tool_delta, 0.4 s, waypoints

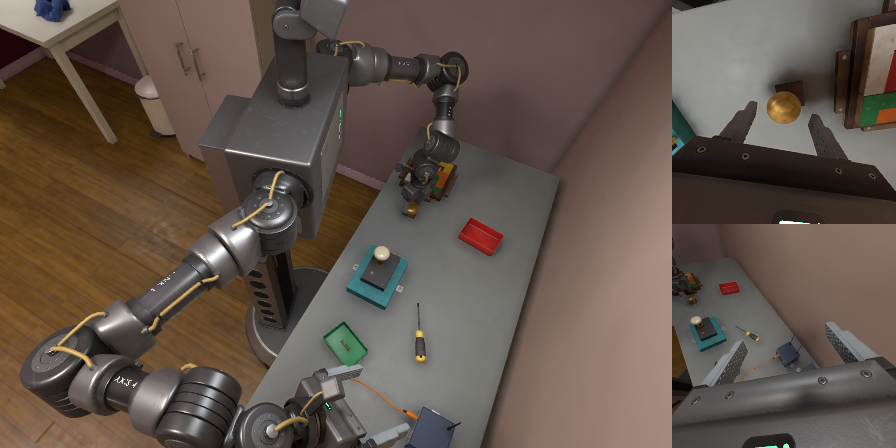R 75 666 115, 79 52 31, 52 -33 -78, 110. L 294 1103 837, 0 100 0, 79 0 62, 72. Base. Camera 1173, 1 83 56, 100 -2 0

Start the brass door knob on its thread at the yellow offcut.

R501500500 L500500529500500501500 B500500501
